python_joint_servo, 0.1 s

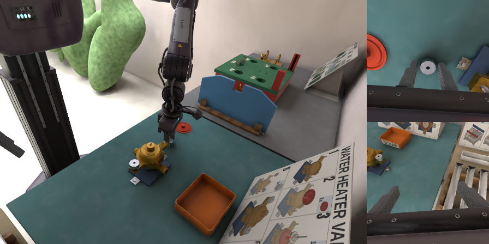R joints -22 127 -44 144 39 -18 -103, 385 -270 194, 74 30 -60, 42 -91 5, 110. L joints 89 34 -123 93 -56 -3 -15, 465 183 19, 0 0 -100, 28 -96 0, 38. Torso joints 746. Base. Camera 799 -279 548, -42 68 -61, 80 59 11
right.servo_j([-0.385, 2.214, -0.768, 2.509, 0.686, -0.315, -1.799])
right.gripper.move(0.110)
left.servo_j([1.561, 0.597, -2.151, 1.626, -0.985, -0.044, -0.265])
left.gripper.move(0.038)
torso.move(0.746)
base.move(0.000, 0.000, 0.000)

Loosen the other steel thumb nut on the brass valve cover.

left.servo_j([1.621, 0.617, -2.141, 1.676, -1.028, -0.019, -0.313])
